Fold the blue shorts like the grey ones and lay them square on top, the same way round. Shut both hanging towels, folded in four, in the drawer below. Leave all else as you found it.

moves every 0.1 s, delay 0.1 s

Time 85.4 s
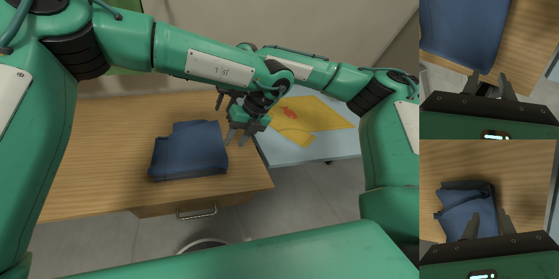C546 R510587374470595495594530515040e605544328 L517587325471596496594529515040e445510307 E491546

B496504500
B492510500
B487516500
B482522500
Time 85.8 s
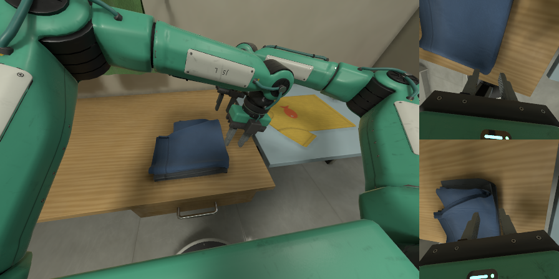C546 R510587374470595495594530515040e603544326 L516587324471595495594530515040e443509306 E491546

R498498498 B477527500
B473532500
B469537500
R499499499500500499500 B465541500
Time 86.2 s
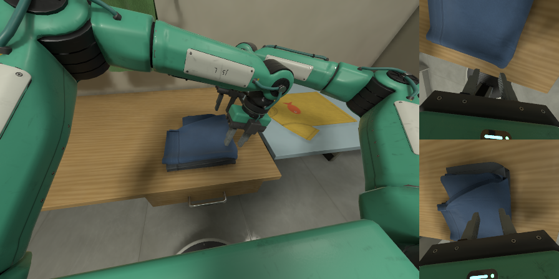C546 R510587374470595495594530515040e602544325 L517587325471596495594530515040e443509305 E491546

B462545500
B460548500
B458551500
B457552500
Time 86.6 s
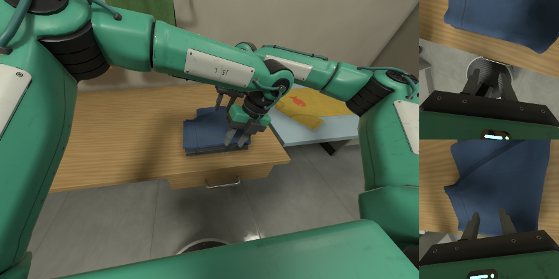C546 R510587374471596495594529515040e602544325 L517587325471596495594530515040e442510304 E491546

B455553500
B455554500
B455554500
B455554500
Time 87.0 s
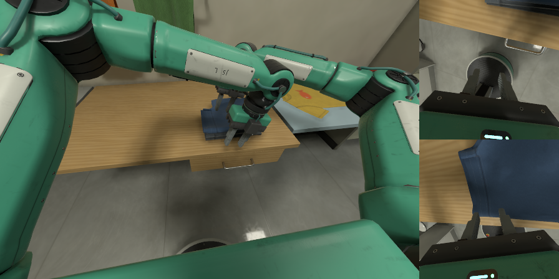C546 R510587374471596495594529515040e602544325 L517587325471596496594530515040e443510305 E491546

B456552500
B458550500
B461547500
B463544500
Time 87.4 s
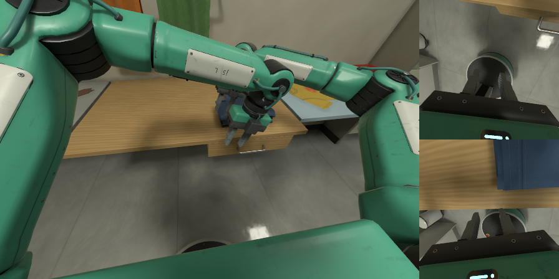C546 R510587375471596495594529515040e602544326 L517587325471596496594529515040e443510305 E491546

B466540500
B470536500
B474531500
B478526500
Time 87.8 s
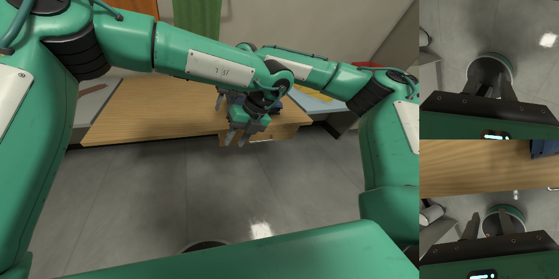C546 R510587375471596495594529515040e603544327 L517587325471596496594529515040e444510306 E491546

B483520500
B488515500
B493509500
hold
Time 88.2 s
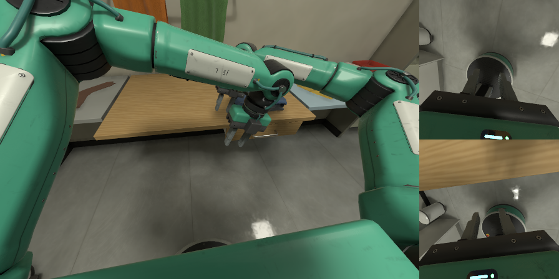C546 R510587375471596495594529515040e604544328 L517587325471596496594529515040e445510308 E491546

hold
hold
hold
hold
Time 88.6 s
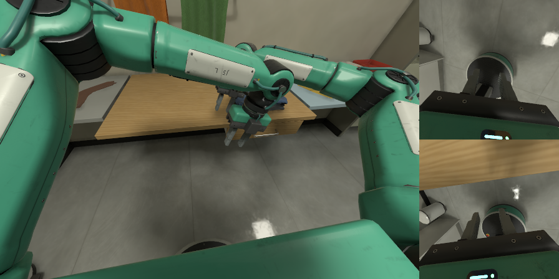C546 R510587374471596495594529515040e604544328 L517587325471596495594530515040e445510307 E491546

hold
hold
R501499499500500500496 L499499499500500500530
R507501498503497499500 L495498500500500499500
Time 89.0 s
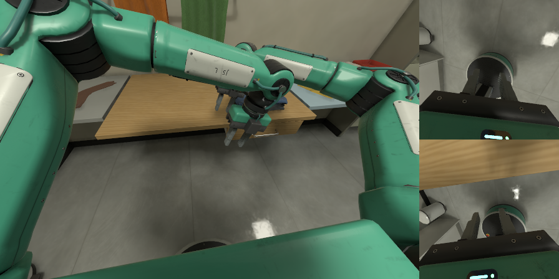C546 R510587374471596495594529515039e605544328 L517587325471596496594530515040e445510307 E491546

R514504496505494497500 L490496500501500497500
R522507494508491495500 L485494501501500496500
R529509494511489494500 L480493503501500495500
R532510494512488493500 L479493503501500495500
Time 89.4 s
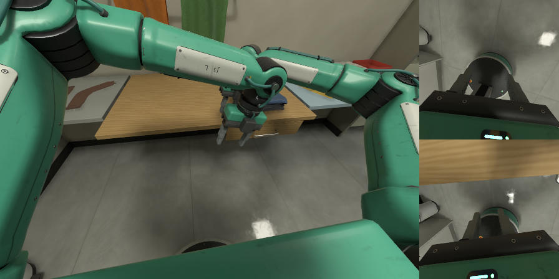C546 R518590373476597502594522527036e612545324 L512585326475597496596525515070e436508307 E491546

R532510495511488493500 L478493502500500495500
R531510495511488493500e523501483 L478493502500500495500
R529511495511488493500 L477493502501500495500
R528511496511487493500 L477493501501500495500e470498494
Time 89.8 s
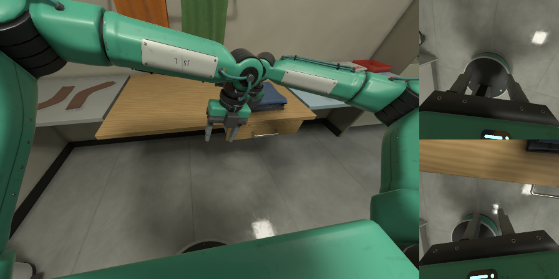C546 R532595371484598516588507547036e623546316 L503582327483598497597517515070e422508306 E491546

R528512496511487493500 L477493501501500495500
R526512497512488493500 L476494501501500495500
R525512498512488493500 L476494500501500495500
R524512499511488493500 L475494499500500495500
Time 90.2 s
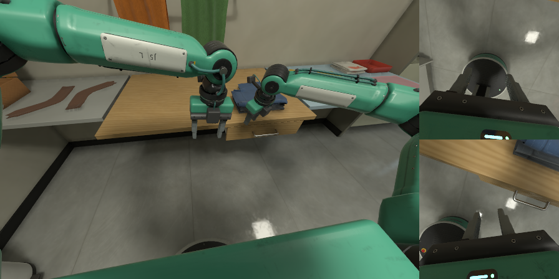C546 R544600371490595530577488562036e632549308 L492580328491600499598509516070e408508302 E491546

R523512499511488493500 L475494499500500495500
R521513500512488494500 L475494499501500495500e469503489
R520513501512488493500 L475494498501500495500e470502487
R519512503512489492500 L474494497
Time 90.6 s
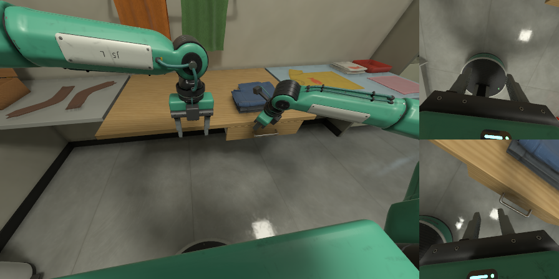C546 R555607371492589545563469572036e640553299 L482578328499600500599501516070e394509297 E491546

R518513503513490492500 L472495498
R518514503513491492500 L472495498
R518514503513491491500 L472495497
R517514503513491491500 L471495496e477502485
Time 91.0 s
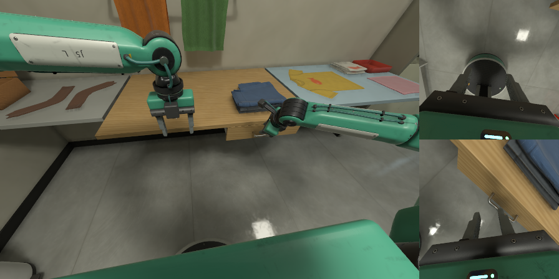C546 R563613373495580560546449572036e645557291 L470576327500600500599500516070e383511292 E491546

R516514503514492492500 L470495496e477502484
R515514502514491492500 L470495496e477505484
R515515502513491492500 L469496497e478506484
R514516503513491492500 L469496496e478506482
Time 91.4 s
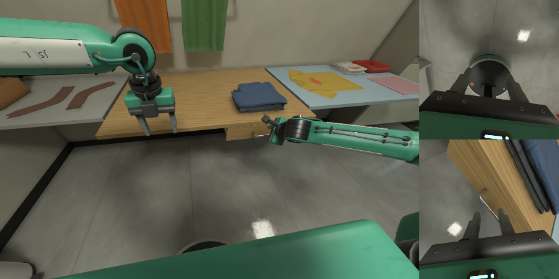C546 R570620375495566575529430565036e649561284 L457574326500600500599500516070e373512284 E491546

R513516503514491491500 L469495495e478507482
R513516502514491491500 L468495495e478508481
R511516502514491492500 L467496496e479508480
R510517501513491492500 L467497495e480509480
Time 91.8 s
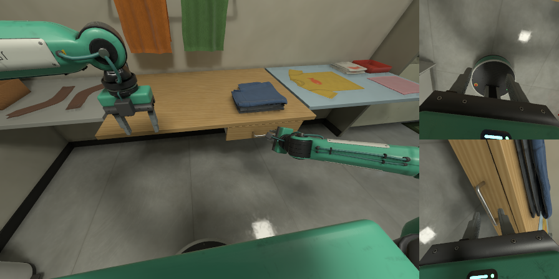C546 R576627377491551586511415551036e651565279 L444572324500600500599500516070e363515275 E491546

R509516501513492492500 L469497495e481509481
R507512501511493493500 L474497495e485507484
R504509500508495495500 L481498496
R502504500504497497500 L490498498
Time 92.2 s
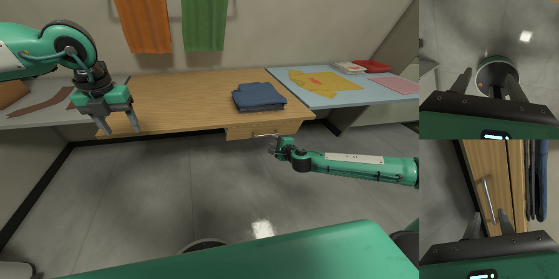C546 R580634378486536592496407536036e651567278 L432571323500600500599500516070e356519267 E491546

hold
hold
R500499499
R499499500
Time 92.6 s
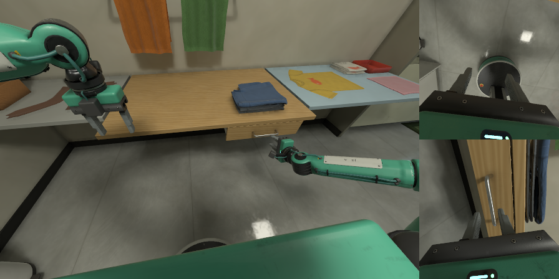C546 R580635378485535593494406534036e651568278 L430571323500600500599500516070e356519267 E491546

R499501505
R498503511
R497505518 L499500499
R496507522e490504521
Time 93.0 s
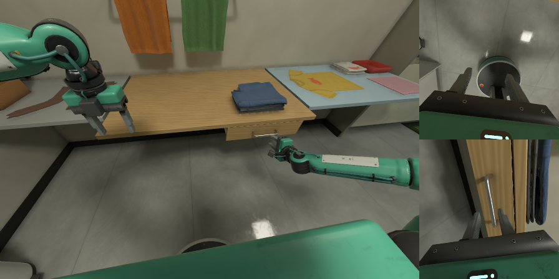C546 R580636381485535593494406534036e649569282 L430571323500600500599500516070e356519267 E491546

R496508525e488503524
R496507525e489504521
R497505519
R498503513
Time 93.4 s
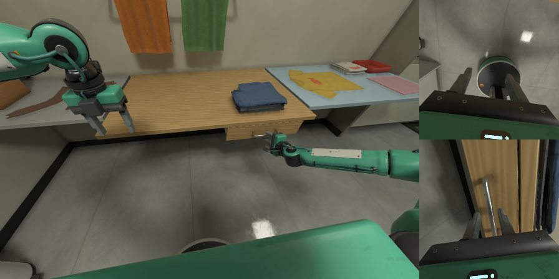C546 R578640392485535593495406534036e645570290 L430571323500600500599500516070e356519267 E491546

R499501506
hold
hold
R499498499500500500464
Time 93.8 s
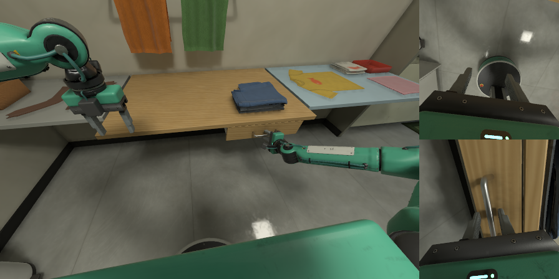C546 R578641395485535593494406534036e644571291 L430571323500600500599500516070e356519267 E491546

hold
hold
hold
hold
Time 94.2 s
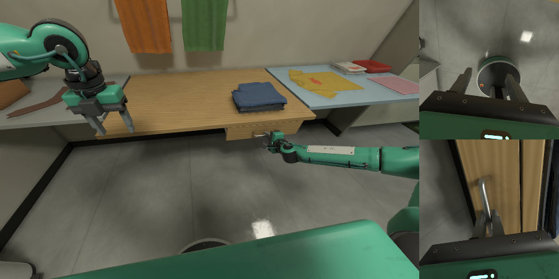C546 R578640395485534593495406534012e644571292 L430571323500600500599500516070e356519267 E491546

hold
R501502492
R502502485 L500499499
R503502475
R504502468
R504501466
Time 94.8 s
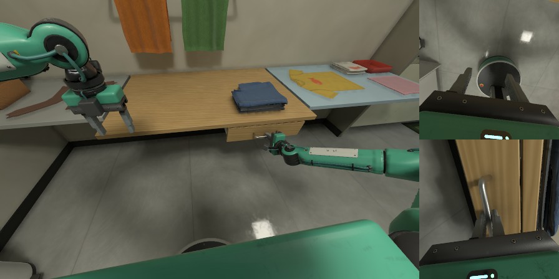C546 R579640389485534593495406534012e647570286 L430571322500600500599500516070e356519266 E491546

R505501466
R505501466
R505501466
R505501466
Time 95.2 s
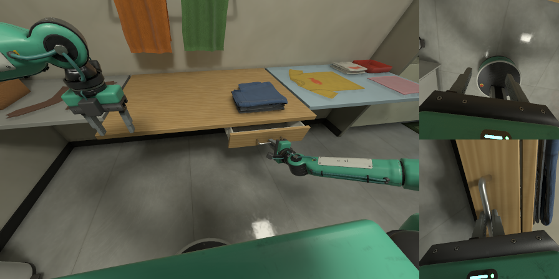C546 R580640377485534593495406533012e651569278 L430571322500600500599500516070e356519266 E491546

R505501466
R505501466
R505501467
R505501467
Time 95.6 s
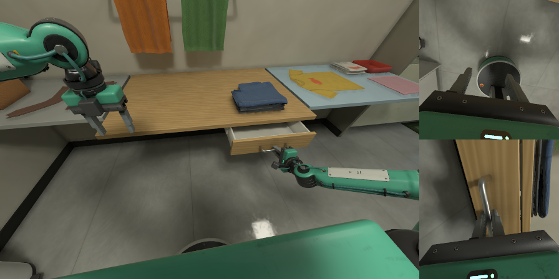C546 R582640364485534593495406533012e654567270 L430571322500600500599500516070e356519266 E491546

R505501466
R505501466
R505501466
R505501466
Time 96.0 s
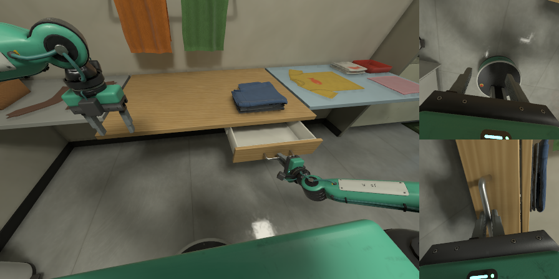C546 R584640352485534593495406533012e656565263 L430571322500600500599500516070e356519267 E491546

R505501466
R506501466
R505500467
R505500473
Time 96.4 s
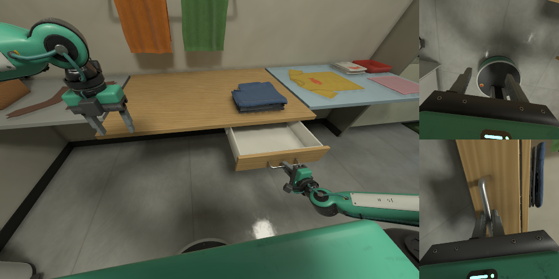C546 R586640340485534593495406533012e658561256 L430571323500600500599500516070e356519267 E491546

R504500479
R503500487
R502500492
hold
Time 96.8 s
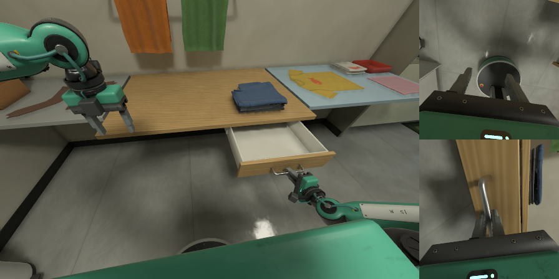C546 R587640334485534593495406533012e658560254 L430571323500600500599500516070e356519267 E491546

hold
R502500492499500500504
R503500488
R503500484
R503500482
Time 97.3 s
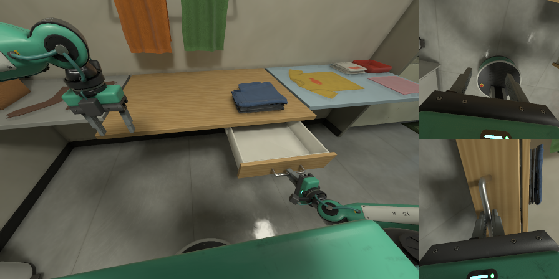C546 R587640332485534593495406534012e658559252 L430571323500600500599500516070e356519267 E491546

R503500482e502497490
R503500482e502497490
R503500482e501496491
R504500481
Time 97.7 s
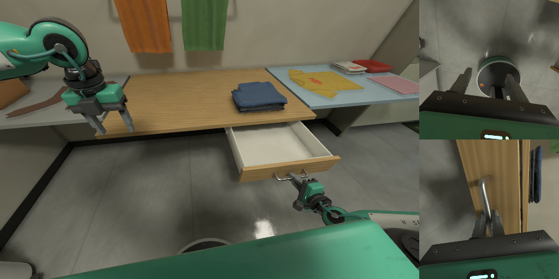C546 R588640326484534593495406534012e659557249 L430571323500600500599500516070e356519267 E491546

R504500481
R504500481
R503500482
R503500482
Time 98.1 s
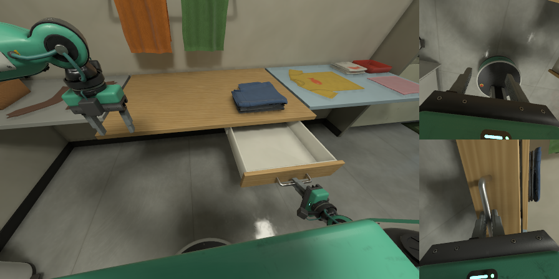C546 R589640320484534593495406534012e659556247 L430571323500600500599500516070e356519267 E491546

R503500484
R503500487
R502500491
hold
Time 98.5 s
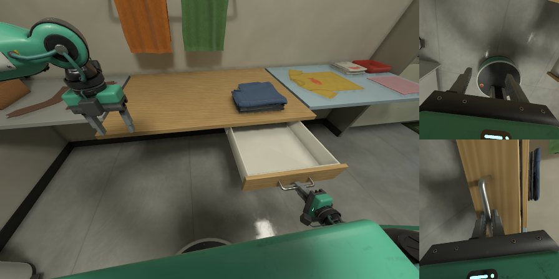C546 R589640317484534593495406534012e659554245 L430571323500600500599500516070e356519267 E491546

hold
R502500495500501499540
R502500495500501499540
R501499496500500500540
R500499499500500500531
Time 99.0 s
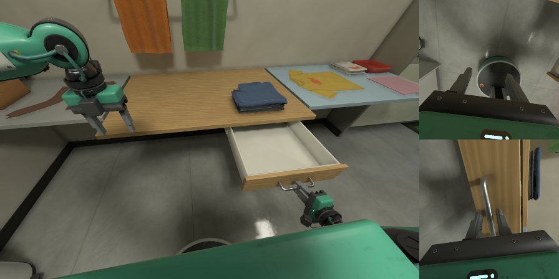C546 R590640316485534593495406534050e659554245 L430571323500600500599500516070e356519267 E491546

hold
hold
R499499499
hold
